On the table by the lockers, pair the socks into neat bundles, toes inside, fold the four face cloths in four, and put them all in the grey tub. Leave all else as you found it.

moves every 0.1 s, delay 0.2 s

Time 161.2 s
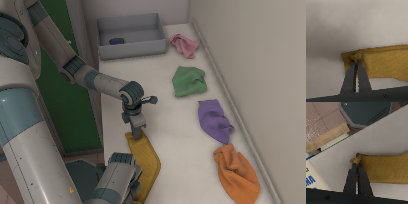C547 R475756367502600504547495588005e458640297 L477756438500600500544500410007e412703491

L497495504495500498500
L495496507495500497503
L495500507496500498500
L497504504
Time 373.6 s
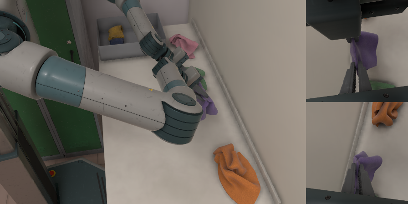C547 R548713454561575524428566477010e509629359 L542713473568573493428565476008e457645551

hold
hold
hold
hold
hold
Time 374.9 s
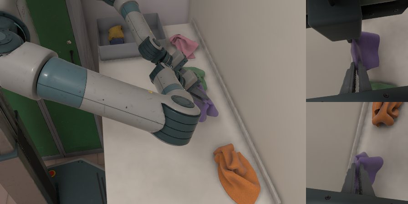C547 R549717455567570524433571480010e508634361 L543717474573568494433571479008e455649550

R463531489504500490500 L464532488503500490500e478538490
R460528488503500493500 L461529487502500493500
R459526487 L460526487502500495500
R459526486501500497500 L459526486
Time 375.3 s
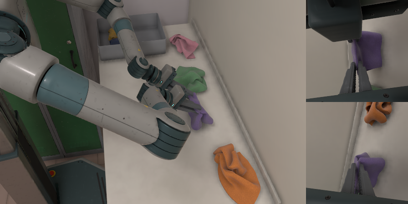C547 R542730452576560526443580483010e502649361 L536730471582557496443580482008e448663547

R459524486e484525496 L459525486e481524492
R458524486 L458524487e482522492
R458523487500500500500 L458523486500500500500e482521492
R458522487 L458523486500500501500e482520492
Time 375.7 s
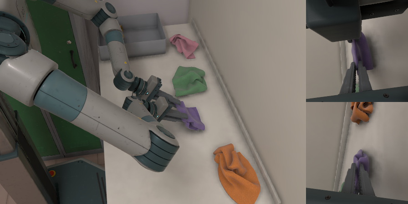C547 R528739448578557527446582484010e496659359 L523739467584554497446583484008e441673545

R460520487499500501500 L461520487499500502500e483518493
R464517488499500501500 L465517489e485516494
R471513491499500501500 L471513491e488512495
R478509493 L478509493500500501500
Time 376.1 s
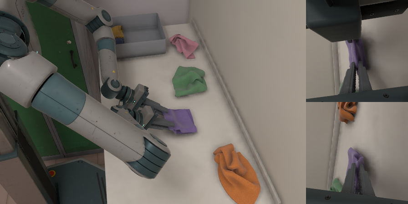C547 R515746444577557527445582483010e490666358 L509746463584555497446582483008e435680543

R487505496500500501500 L486505496
L493502498
hold
hold
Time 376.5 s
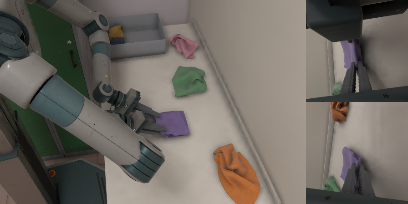C547 R507750442577558527444581483010e487670357 L501750461583556497444581483008e431683541

L499499500
R499498500
R499497500500500500515 L499498500500500500516
R500496500 L500496500
R500496500 L500495501
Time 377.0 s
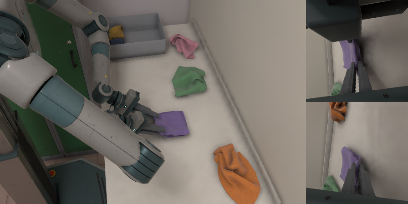C547 R506750442576559527444581483010e487670357 L501750461583556497444581483008e431683541

hold
hold
R499498501
hold
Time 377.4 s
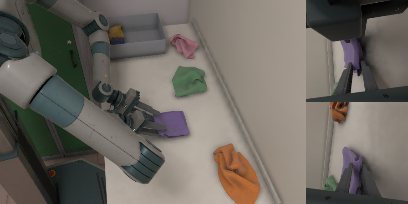C547 R506749442576559527444581483025e487670357 L501749461583556496444581483024e431683542

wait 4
R482497494 L483497494
R468495489499500501503 L468495489499500501503
R467492487499500502500 L466493488499500502500
R478489489499500503504e500498491 L475490492500499503508e498503498
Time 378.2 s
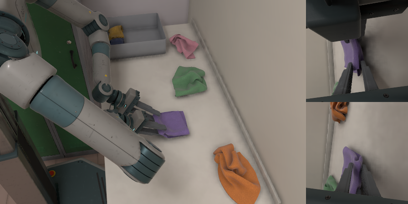C547 R506749441576559527444581483025e487670356 L500749461583556497444581483024e431683542

R492487486500500505500e506487485 L487488496500497505500
R503484481501501507504e509477476 L494487497501495508504
R509481471502501509500e509467463 L498484498501492511500
R512477464503501510504e508458452 L498481497502490513504
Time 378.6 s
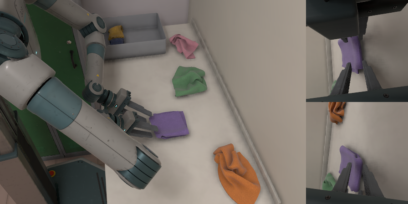C547 R497746437573562526440578482036e486668350 L490746458580560498441578482036e430685541

R513473455503501512500e505448441 L498478496503488515500
R514471452503501513500e500443437 L497478496504488515500
R510478464503500510500e497455452 L498483497503491512500
R505487481502500505500 L498490499
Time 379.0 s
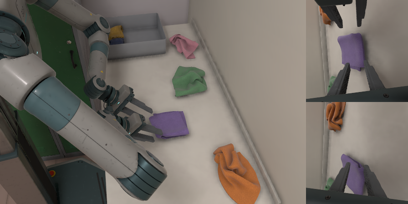C547 R501739426567569527432572485040e488658338 L491741457572569506433571477040e434684536

hold
hold
hold
hold
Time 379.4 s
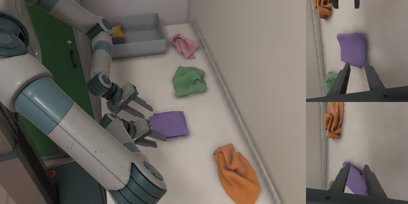C547 R503734417561574529426566487040e487647326 L490737456563576514428564474040e437683531

hold
R500499501
R502498503
R504497506499500500500e500503503
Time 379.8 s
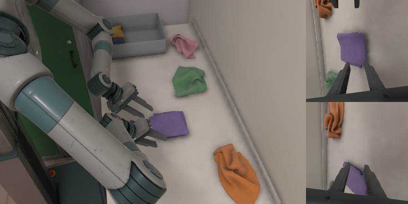C547 R503734417561574529426566487040e487647326 L490737456563576514428564474040e437683531

R505496508499500499500e498506502
R507495509498500499500e497509502
R509494510498500499500e496510502
R511493511498500499500e496510503
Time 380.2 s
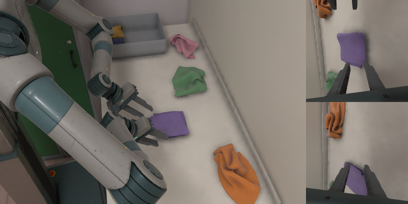C547 R505734418561574529426566487040e487647326 L490737456563576514428564474040e437683531

R512492513498500499500e495512504
R514492514497501499500e494515505
R515491514497501499500e493517505
R516490512497501500500e492517504
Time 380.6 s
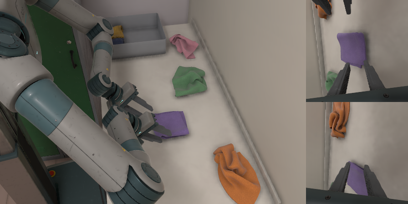C547 R509732422562574527427567485040e485652328 L490737456563576514428564474040e437683531

R517489511497501500500e491517503
R519488509497501501500e489518503
R519488508497501502500e488519503
R519488505496501502500e487521503
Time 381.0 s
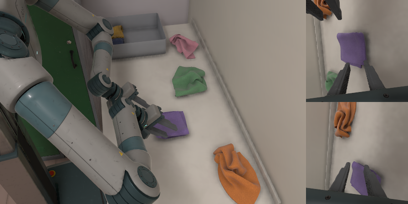C547 R514729426562575524427566484040e483656329 L490737456563576514428564474040e437683531

R519488502497501503500e486521503
R518488499497500504500e485520502
R518488496497500505500e484520501
R517489493498500505500e483520501
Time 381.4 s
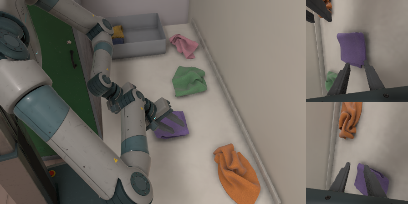C547 R521725427560578520424563482040e479663330 L490737456563576514428564474040e437683531

R516489490498500505500e482520501
R515490487499500505500e481519500
R514491484499500506500e480518500
R512492482500500506500e480517499
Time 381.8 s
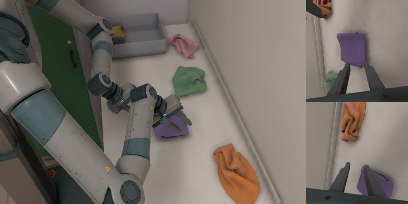C547 R527722425555582518420557480040e473669330 L490737456563576514428564474040e437683531

R510493479500499506500e480516499
R509494477501499506500e480515498
R508494477501499506500e481514498
R506494477501499505500e482513498
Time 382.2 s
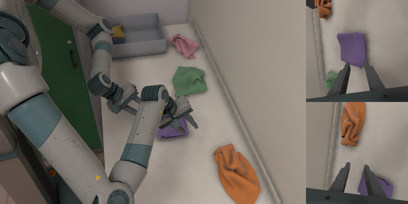C547 R531720419548586518417551480040e466675330 L490737456563576514428564474040e437683531

R505495477501499504500e483512499
R503496477502499504500e483511498
R502496478502499504500e484509498
R501496480502499503500e486508498
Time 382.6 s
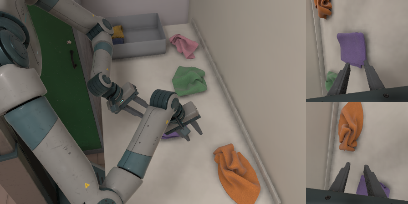C547 R534718410541589521413545479040e459680328 L490737456563576514428564474040e437683531

R501497483501499502500e489507499
R500498485501499502500e491506499
R500498488e493504500
R499498491501500501500e495503500
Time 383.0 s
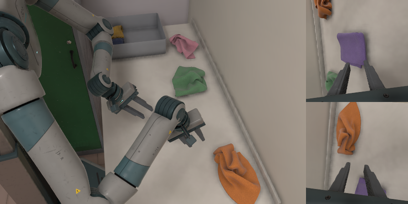C547 R535717403538590523412543479040e454682327 L490737456563576514428564474040e437683531

R499498495e497502501
hold
hold
hold
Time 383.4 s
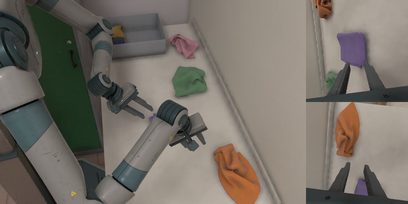C547 R535717401537590525412542479040e453683327 L490737456563576514428564474040e437683531

L500498500498497501504
L502496500495494502511
L505494499492489504500
L507492498489486505507
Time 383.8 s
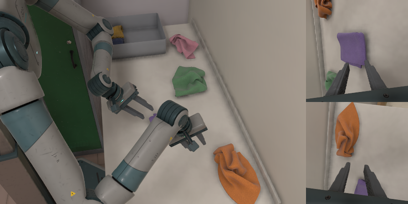C547 R535717400537590525412542479040e452683327 L490737456562577514428564472051e437683531

L508492498488484506500
L509493498488483506507
L510494499488482506500
L510495498488482506508
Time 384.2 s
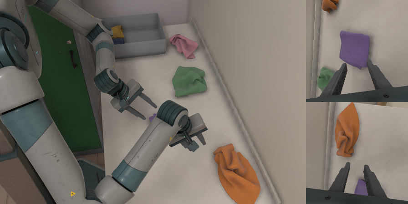C547 R535717400537590525412542479040e452683327 L493734455554583514431553451065e437685528

L509496499488481505500
L509498499489481505507
L509498499489481504500
L510498499490481504503
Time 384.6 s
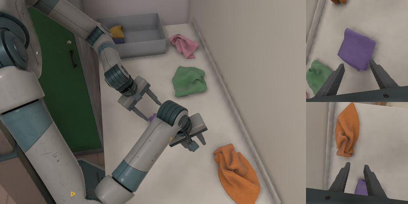C547 R535717400537590525412542479040e452683327 L497733455546588513439542433080e436686525

L510499499490481503500
L510500499491481503504
L510502499491481503500e501503486
L510503500491480503503
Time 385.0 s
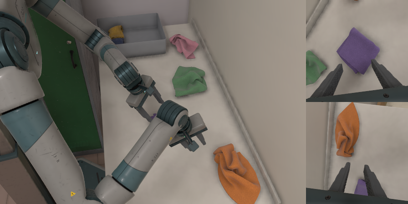C547 R535717400537590525412542479040e452683327 L501733454538592512456529415087e435689519

L510505500491480503500
L511506499491480503503
L511508500491480503500
L511510500492480503504
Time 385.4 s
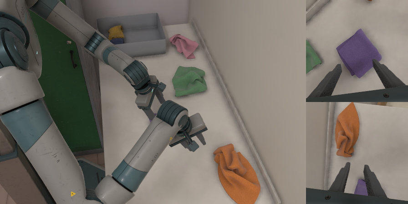C547 R535717400537590525412542479040e452683327 L504735454532594511473520406093e435690515

L510512501492480503500
L511512500493480503500
L510512500493481503500
L509511500494482502503
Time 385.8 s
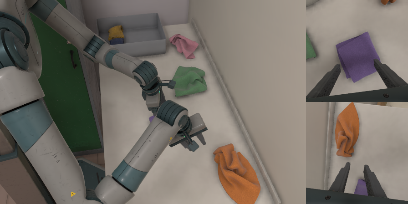C547 R535717400537590525412542479040e452683327 L508738453525596508495510401097e434691509

L507509500495486502500
L505507501497490501500
L503503501498494500500
hold
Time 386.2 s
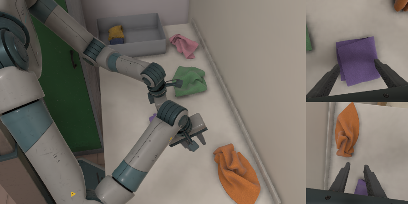C547 R535717400537590525412542479040e452683327 L512743453520598506515503401100e434692504

hold
L499499500
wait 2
L501508500
L503516500
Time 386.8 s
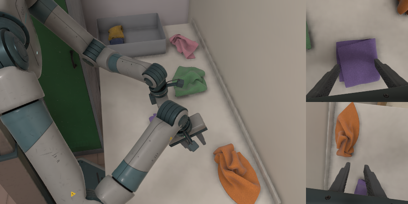C547 R535717400537590525412542479040e452683327 L512743453520598506518502402100e434692503

L505523500
L505524499
L503517500
L501509500
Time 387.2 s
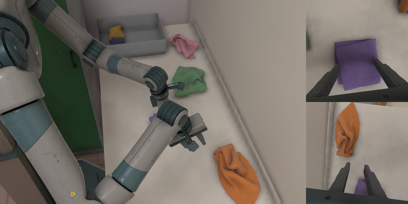C547 R535717400537590525412542479040e452683327 L513747453520598506518503402100e434692502

L500502500500500500497
hold
hold
L499500501
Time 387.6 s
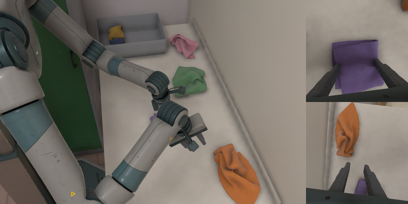C547 R535717400537590525412542479040e452683327 L514752452520598506518502402096e434692501

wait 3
L499501501
hold
L499501501
L499501501500500500492
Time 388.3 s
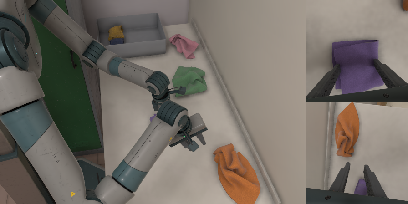C547 R535717400537590525412542479040e452683327 L514752452520598506518503402097e434692501

hold
L499501501
L499501501
L499502501
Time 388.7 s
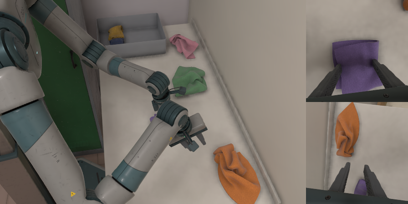C547 R535717400537590525412542479040e452683327 L515753452520598506518502402089e434692501

hold
hold
hold
L499502501
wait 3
L500502501
hold
hold
L499502501
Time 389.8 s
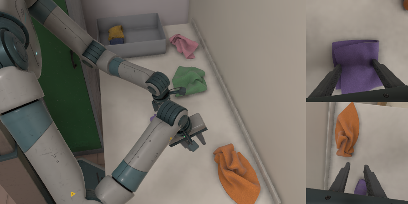C547 R535717400537590525412542479040e452683327 L515753452520598506518502402089e434692501

hold
hold
hold
hold
hold
hold
hold
hold
L499503501
hold
L499502501
hold
hold
hold
L500503501
hold
L499502501
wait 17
L499503501500500500490
hold
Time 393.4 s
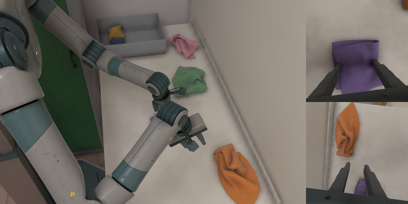C547 R535717400537590525412542479040e452683327 L515753452520598506518502402089e434692501

L499502501
hold
L499502501500500500490
hold
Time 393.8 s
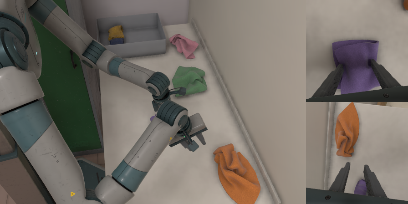C547 R535717400537590525412542479040e452683327 L515753452520598506518502402079e434692501

hold
hold
L499503501501500499490
hold
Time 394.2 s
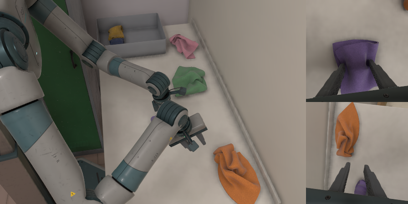C547 R535717400537590525412542479040e452683327 L515753452520598506518502402069e434692501

L499502501
L499502501500500500500
L499502501500500500490
hold
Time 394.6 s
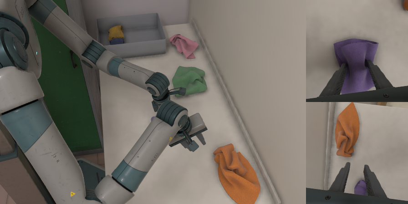C547 R535717400537590525412542479040e452683327 L515753452521598506518503402059e434692501

hold
hold
L499503501500500500490
hold
L498502501
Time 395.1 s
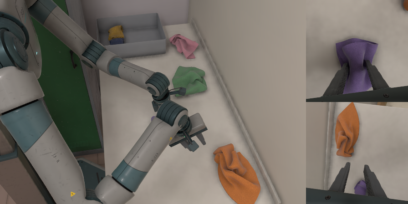C547 R535717400537590525412542479040e452683327 L515753453521598506518503402041e434692501

hold
L498502501500500500490
hold
L499503500
hold
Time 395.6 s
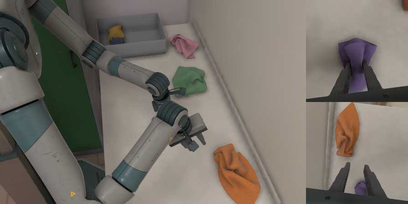C547 R535717400537590525412542479040e452683327 L515753453521598507518503402032e434692501

L499503500500500500490
L498502501
hold
L498503501
L498503501500500501496
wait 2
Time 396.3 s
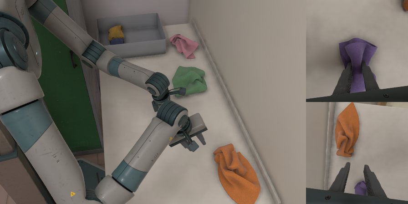C547 R535717400537590525412542479040e452683327 L515753452521598507518503402025e434692500

hold
L498493503
L498482507499500500500
L499467512
